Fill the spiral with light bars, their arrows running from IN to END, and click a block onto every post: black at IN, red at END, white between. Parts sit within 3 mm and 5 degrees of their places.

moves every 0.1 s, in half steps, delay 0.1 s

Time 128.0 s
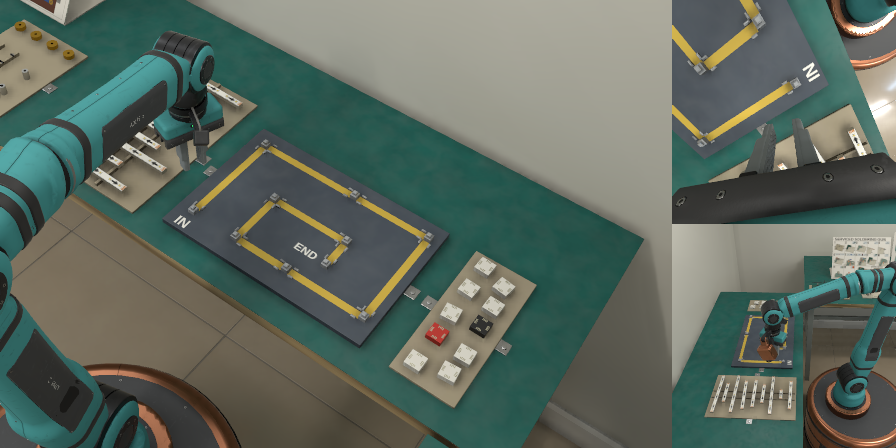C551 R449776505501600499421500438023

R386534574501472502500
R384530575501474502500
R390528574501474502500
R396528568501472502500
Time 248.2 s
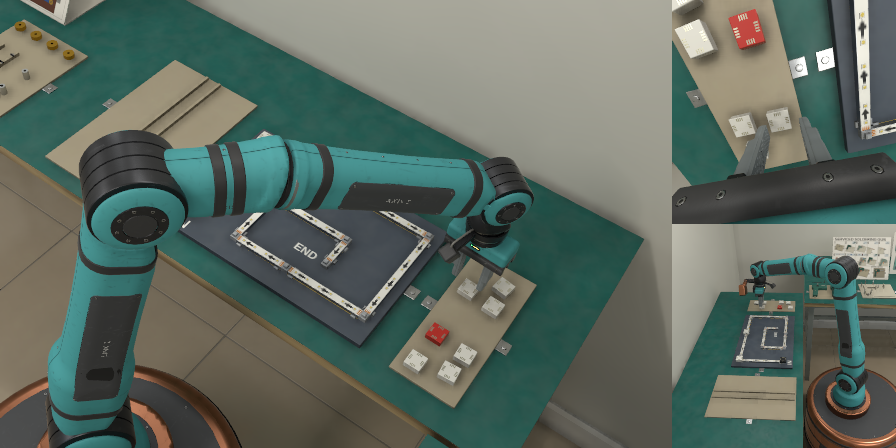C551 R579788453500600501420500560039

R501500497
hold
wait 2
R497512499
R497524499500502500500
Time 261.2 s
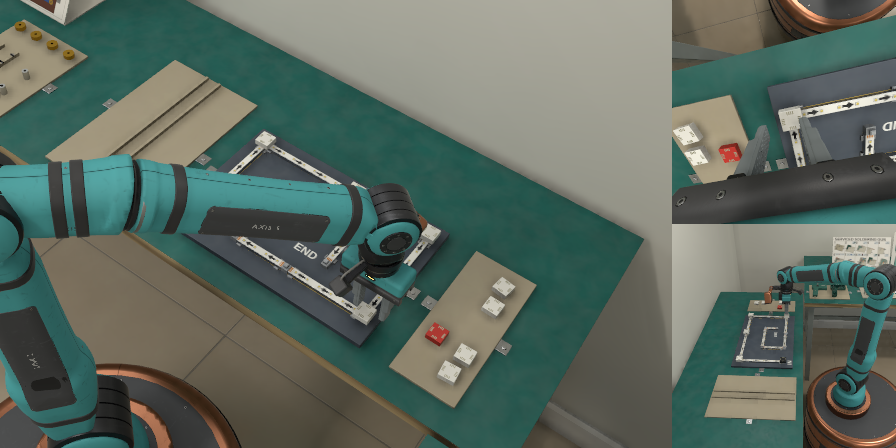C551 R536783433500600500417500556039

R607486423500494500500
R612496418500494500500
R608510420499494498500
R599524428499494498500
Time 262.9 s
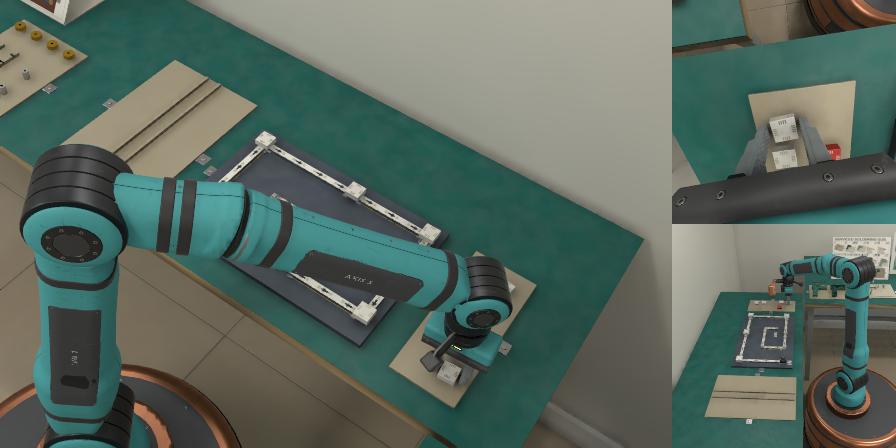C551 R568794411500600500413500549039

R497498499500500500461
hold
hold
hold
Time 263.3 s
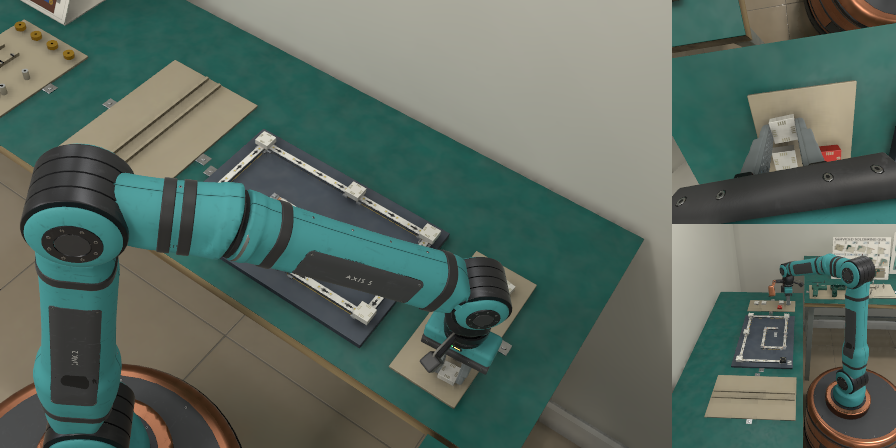C551 R568794411500600500413500549029

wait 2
R499478498
R496460500
R485450509
R466454521
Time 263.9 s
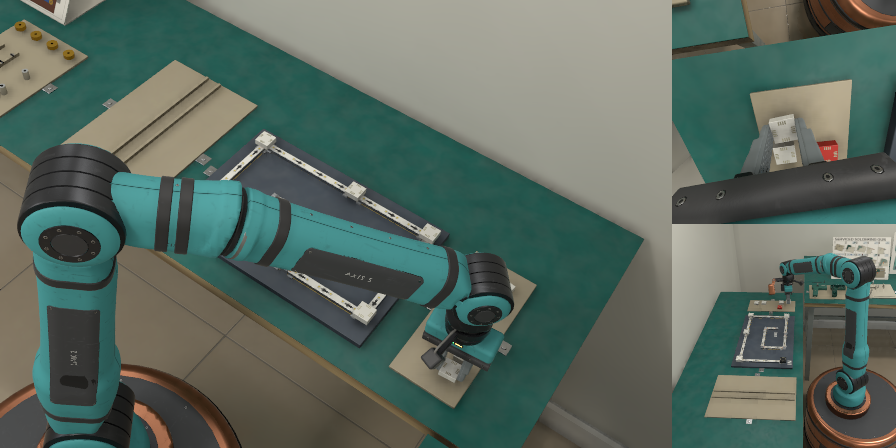C551 R567789412500600500413500549029

R440460539500502500500
R417464555500504500500
R399468569
R394474572500504500500
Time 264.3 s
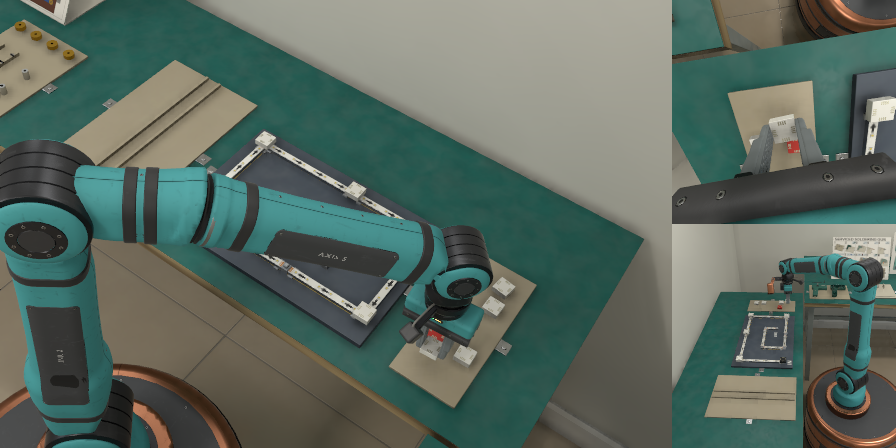C551 R557784419500600499413500550029

R389482572
R389488572503504501500
R389492572503504501500
R390496574503504501500
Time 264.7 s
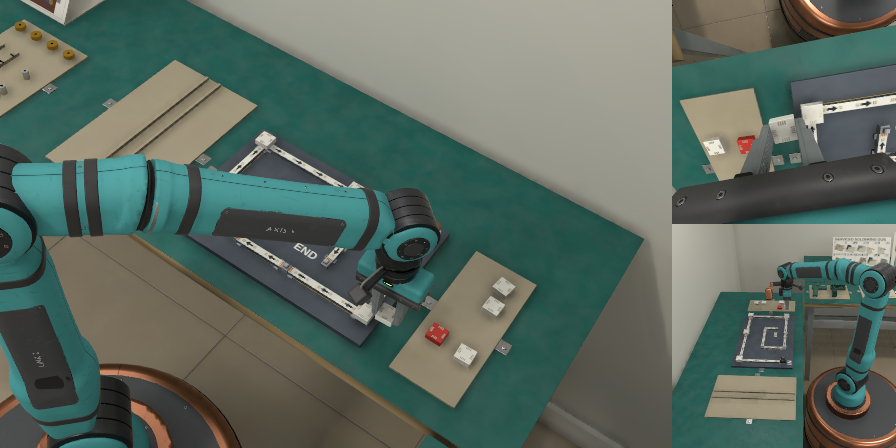C551 R539781431500600499414501552029

R390500574501504502500
R390504574501504502500
R390508574501504502500
R392512573503504501500
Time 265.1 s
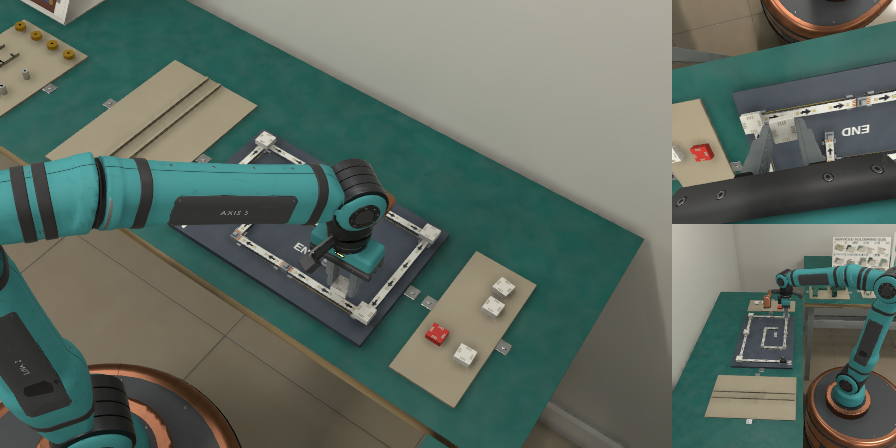C551 R520782444500600499416501554029

R397514570503504501500
R406516562
R426518548501502502500
R450516533501502502500
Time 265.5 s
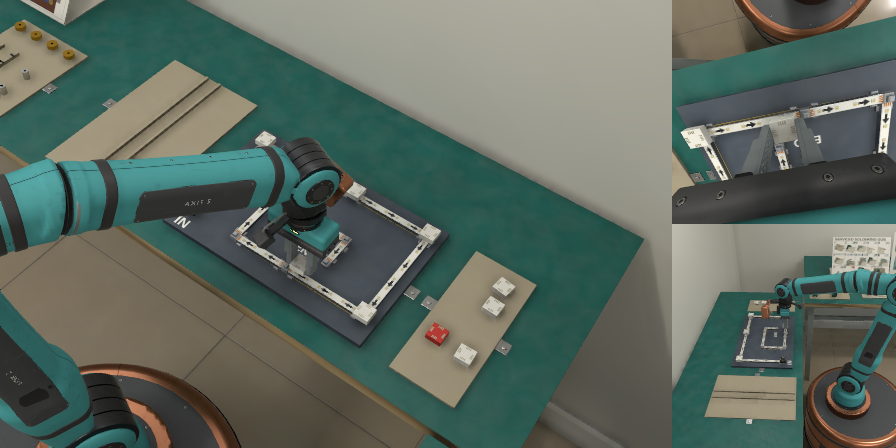C551 R502785457500600499417501555029

R473512517
hold
R497500502
hold
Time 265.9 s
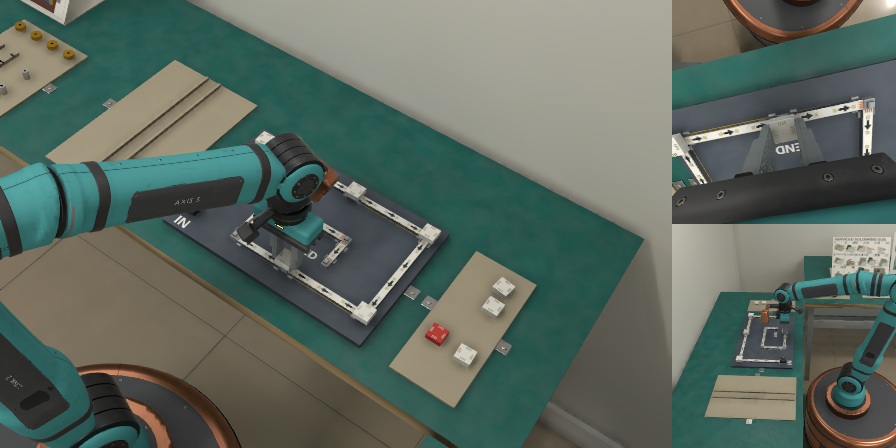C551 R499786459500600500417500556029

hold
hold
hold
R501498497
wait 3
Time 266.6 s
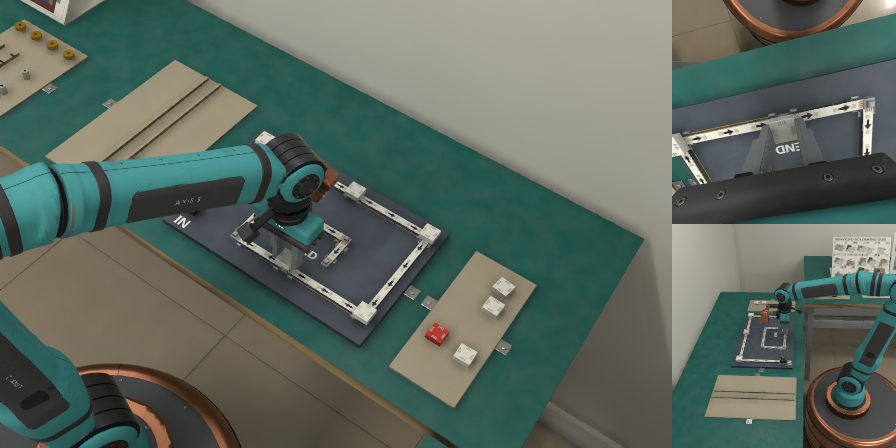C551 R499786459500600500417500556029

R499506498
R499512498
R499516498
R499516498
R497518499
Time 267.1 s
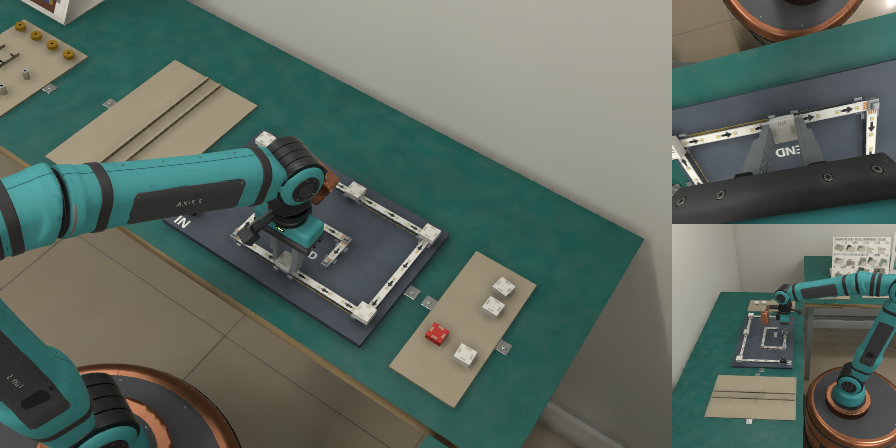C551 R499788459500600500417500556029

R497520499
R499526498
R499532498
R499524498
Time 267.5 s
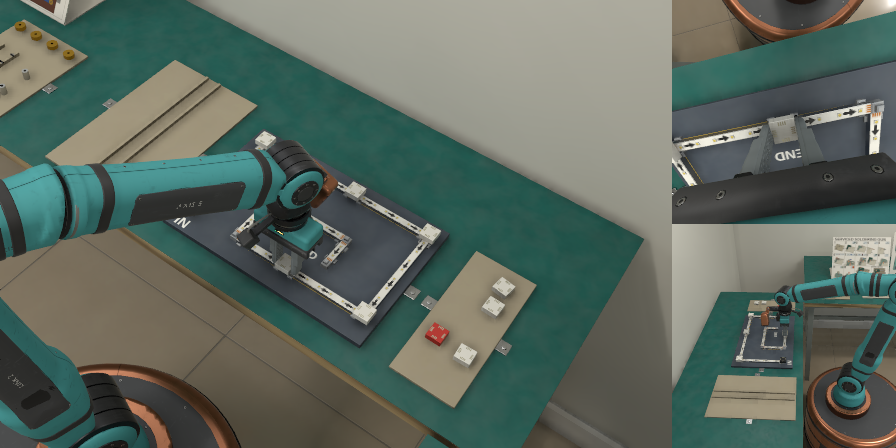C551 R499790459500600500417500556029

R499520498
R499506498
R499494498500500500500
R499490498
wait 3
R499494498
R499498498500500500510
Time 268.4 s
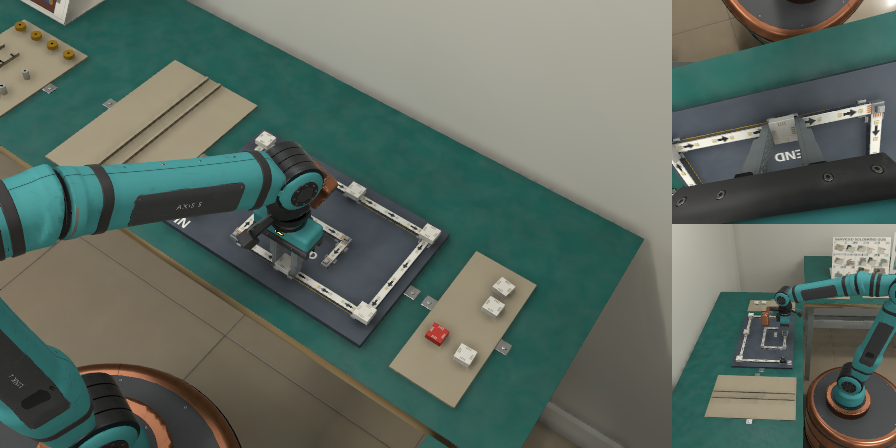C551 R499791459500600500417500556029

hold
hold
hold
R499496498
R499480498
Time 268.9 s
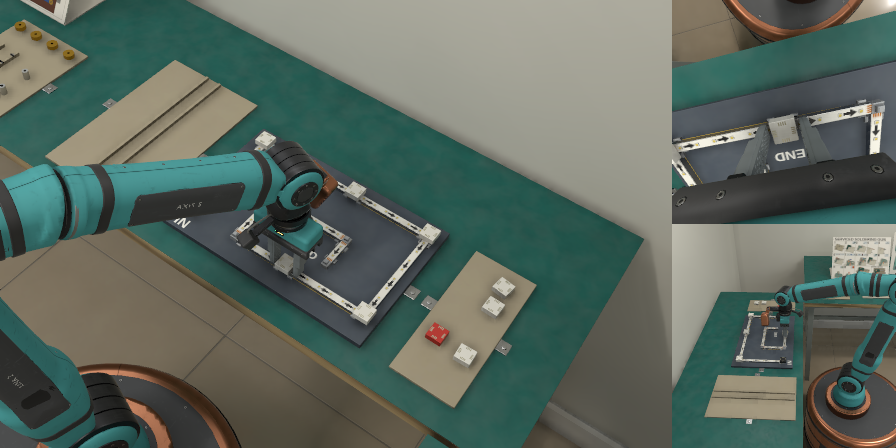C551 R499790459500600500417500556039

R501462497
R515460491
R533468482
R564478466
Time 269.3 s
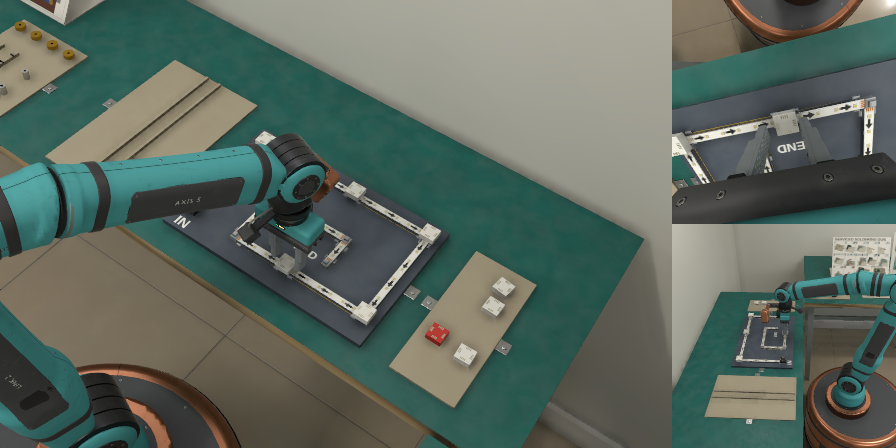C551 R501785458500600500417500556039

R588480453
R608482443
R617486438499498498500
R619490437
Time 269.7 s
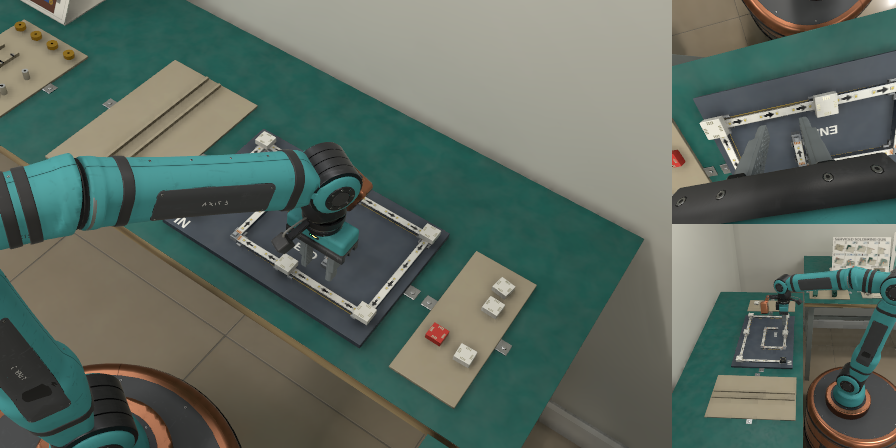C551 R518782449499600501417499556039

R619492434
R619494437
R619496437499498498500
R619500437
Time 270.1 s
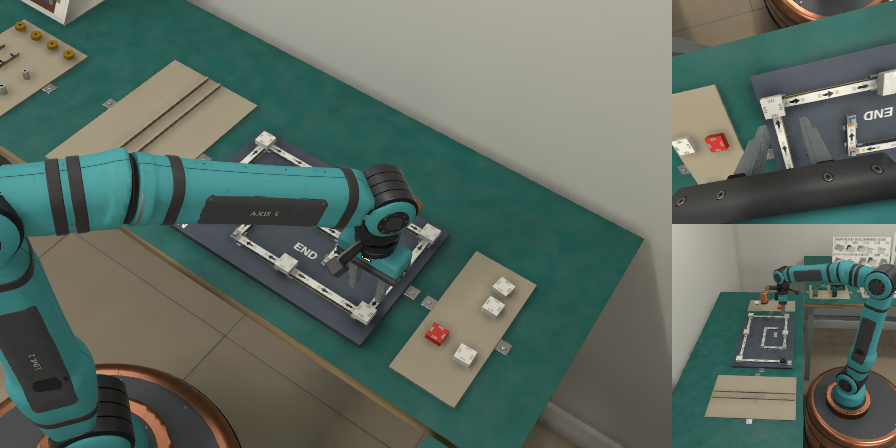C551 R538781439500600501417499555039

R619504437
R619510437
R617516438
R611520439499498498500
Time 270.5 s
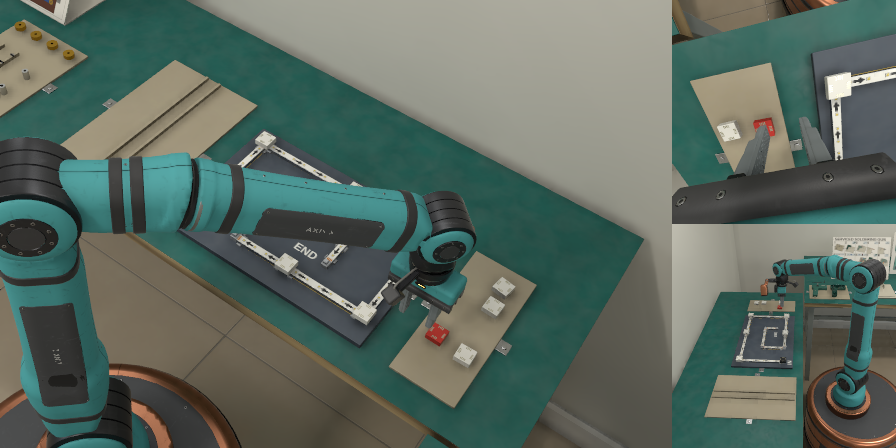C551 R556782429500600501416499555039

R600524446
R577526458
R553526472
R526516484
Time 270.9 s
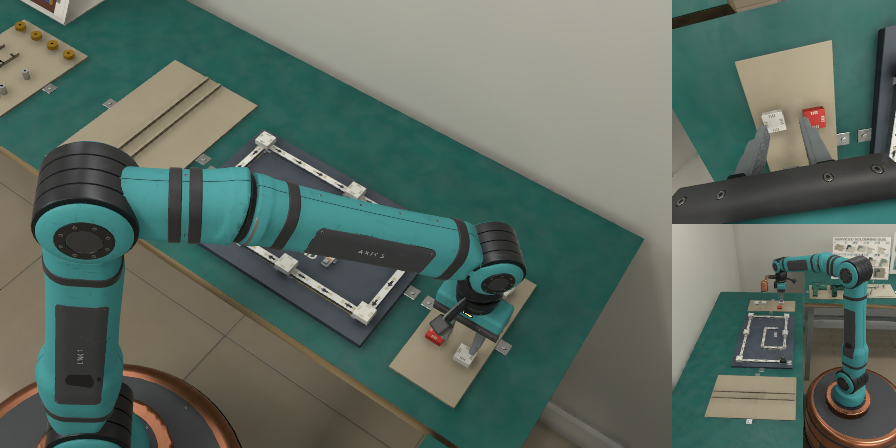C551 R573787421500600500416499554039

R510506494
hold
hold
R497512499500498500500
R497526499
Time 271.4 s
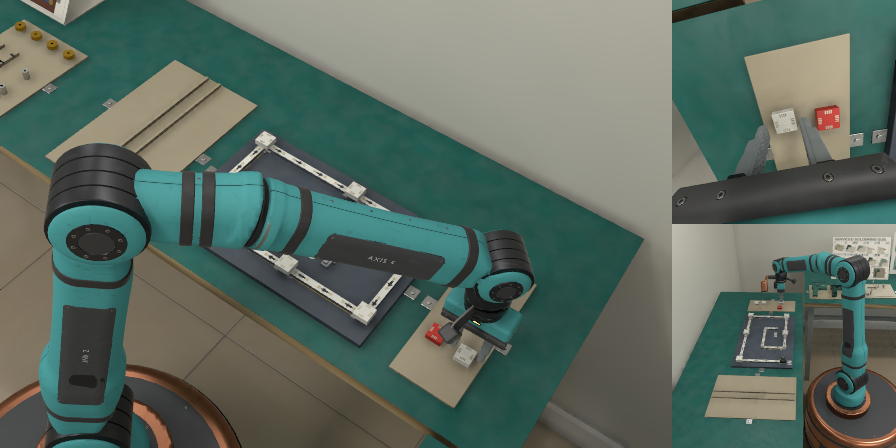C551 R575789419500600500416500554039

R497530499
R497524499
R497514499
hold
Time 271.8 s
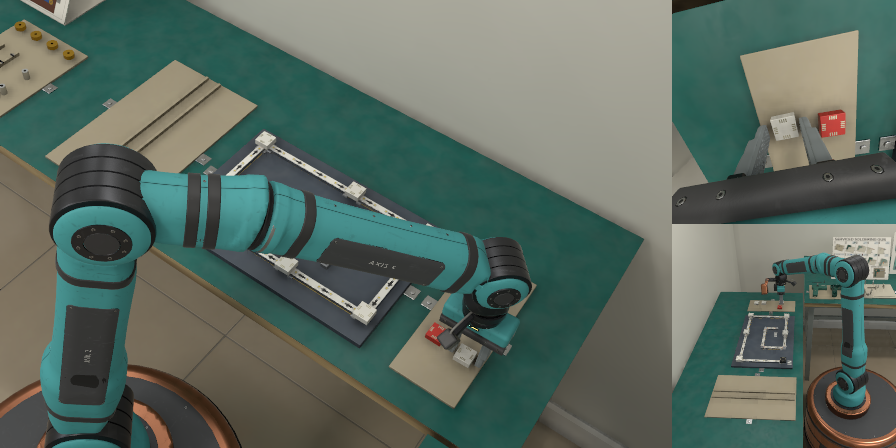C551 R575794420500600500415500553039

hold
R499496498500500500461
hold
hold
R497498499
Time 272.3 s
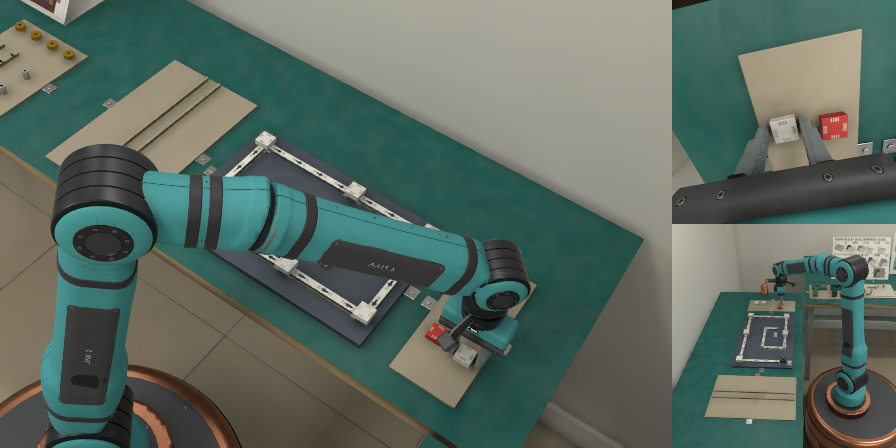C551 R575794419500600500415500553039

hold
hold
hold
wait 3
R497478499
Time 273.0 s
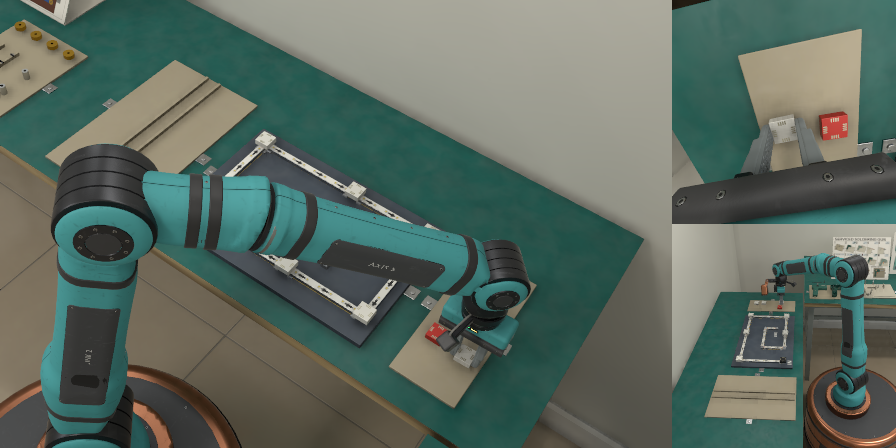C551 R575794420500600500415500553029

R496460500
R482450509
R464456517
R433464536
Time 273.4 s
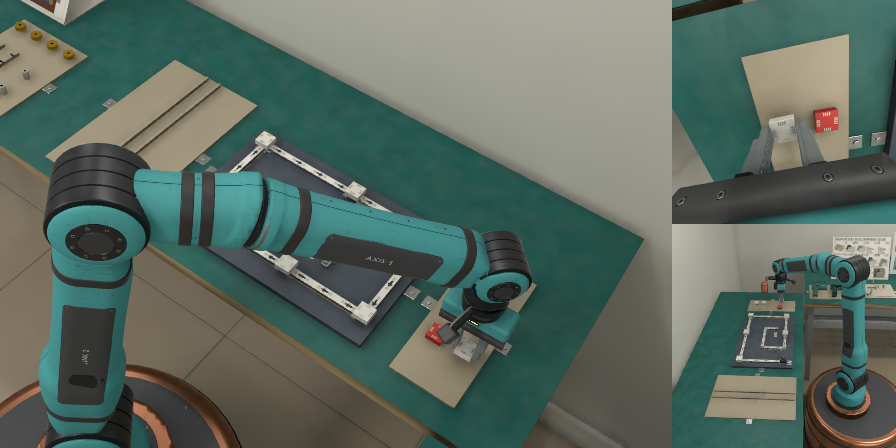C551 R574789420500600500415500553029

R405466551
R383472562
R376476566
R375482567501502502500
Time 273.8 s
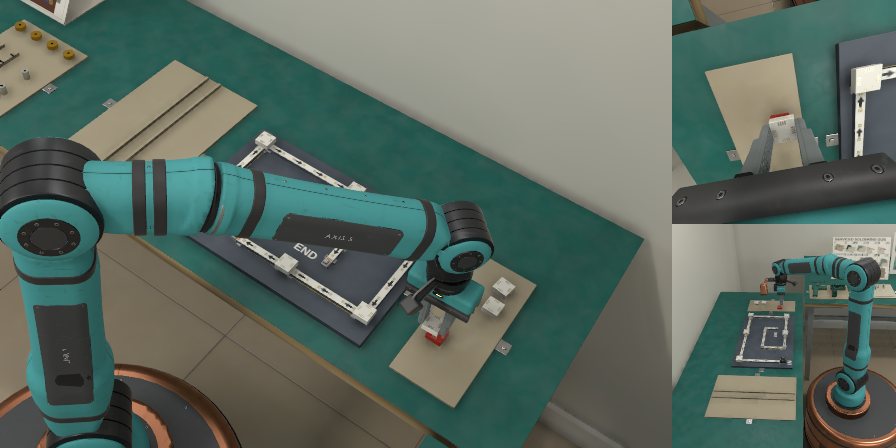C551 R555783431500600500415501553029

R376486566
R375488567
R374492565
R374494565
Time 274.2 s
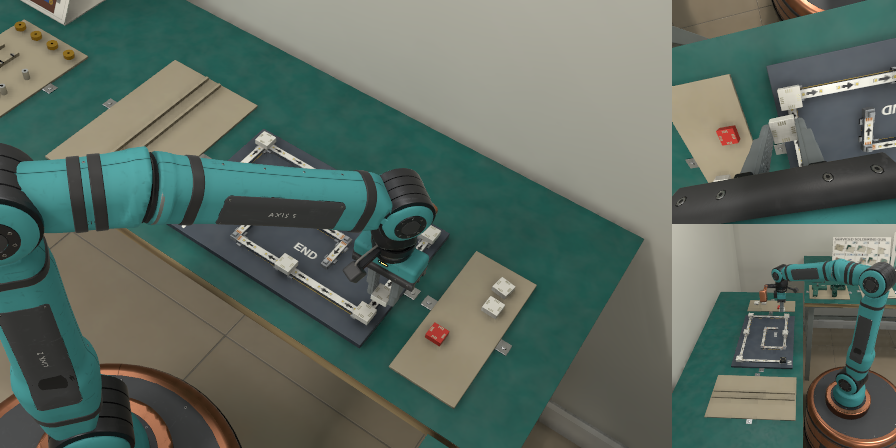C551 R534781442500600499416500554029

R375496567503502501500
R375498567
R373502568
R375504567501502502500
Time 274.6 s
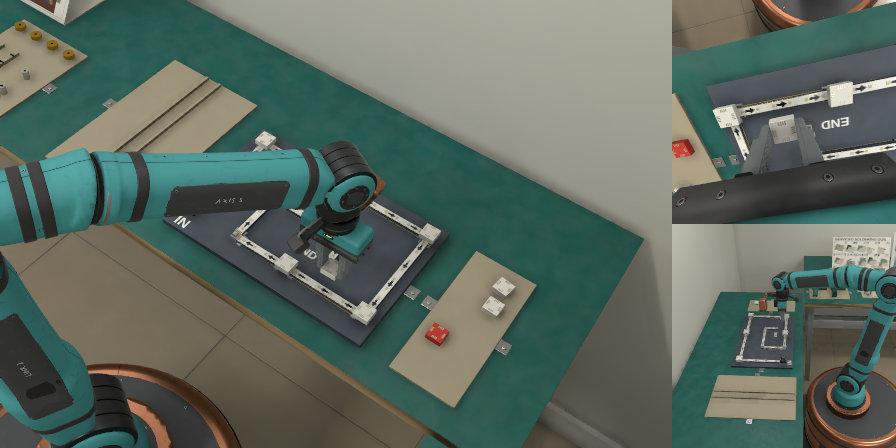C551 R513781454500600500416500555029

R375506567
R375508567
R375510567
R382512565503502501500
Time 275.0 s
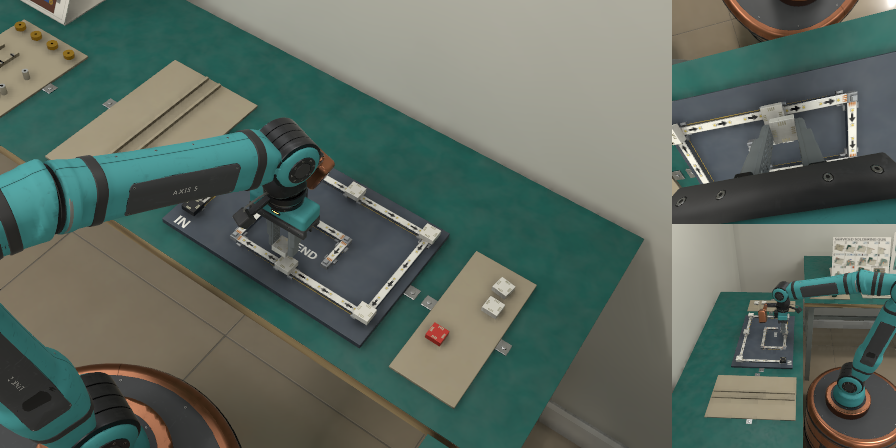C551 R492783466500600499417501555029

R393514558
R417516544
R443514530
R470510516
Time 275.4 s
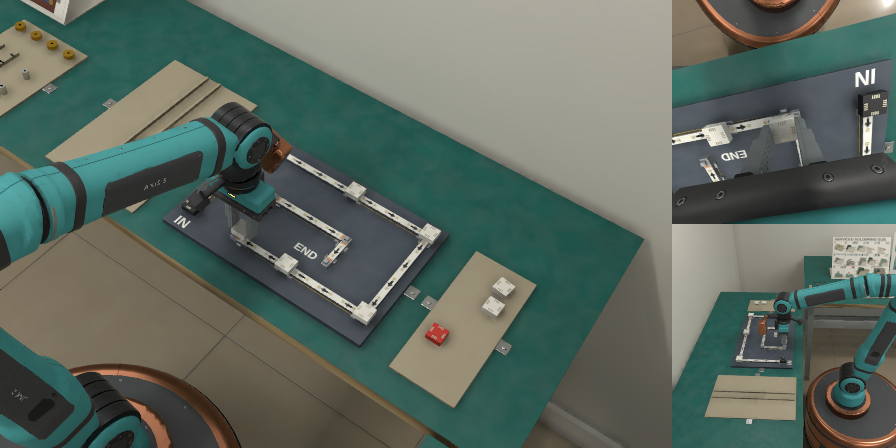C551 R476786474501600500417501556029

hold
hold
hold
hold
R499504498
